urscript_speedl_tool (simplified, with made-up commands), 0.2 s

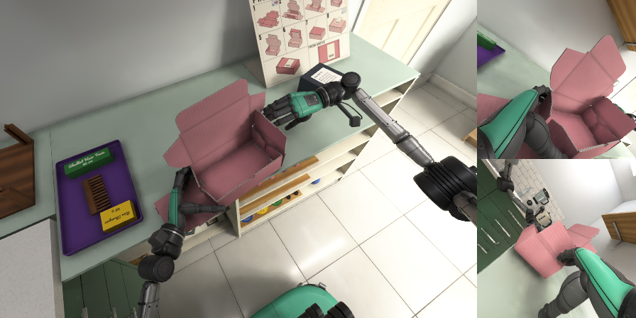R 106 504 451, -66 75 -1, -66 -58 -48, 96, tips 15 -12 123, 21 105 124, 4 106 125, -13 107 121, -28 105 102. L -95 523 270, 78 18 60, 59 8 -80, 96, tips 14 28 114, 21 -123 113, 5 -121 117, -12 -120 114, -27 -113 96. Base. Camera 1464, -2 83 56, 100 3 0

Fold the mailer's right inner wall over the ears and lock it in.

right: speedl(in_tool([-0.004, -0.021, -0.009, 0.00, 0.00, 0.00]), a=5)
right: rq_move(0)
right: set_thumb([0.000, 0.000, 0.000])
right: set_index([0.004, -0.021, 0.005])
right: set_middle([0.000, 0.000, 0.000])
right: set_ring([0.000, 0.000, 0.000])
right: set_little([0.000, 0.000, 0.000])
left: speedl(in_tool([0.000, 0.000, 0.000, 0.00, 0.00, 0.00]), a=5)
left: rq_move(0)
left: set_thumb([0.000, 0.000, 0.000])
left: set_index([0.000, 0.000, 0.000])
left: set_middle([0.000, 0.000, 0.000])
left: set_ring([0.000, 0.000, 0.000])
left: set_little([0.000, 0.000, 0.000])
set_base([0.000, 0.000, 0.00])
